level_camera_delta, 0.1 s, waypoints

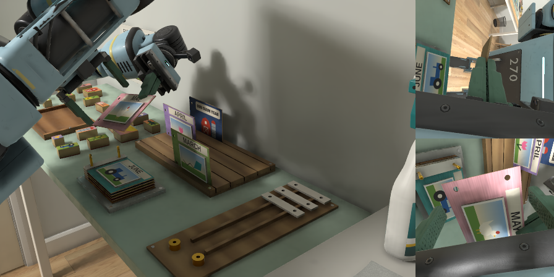R -243 307 954, 49 85 21, 60 -50 62, 110. L -149 292 933, -22 35 -91, -49 -85 -21, 1. Base. Camera 1278, -2 39 92, 100 5 0

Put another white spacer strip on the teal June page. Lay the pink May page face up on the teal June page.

R509516504501501500500 L501500500501500500499 B500500500
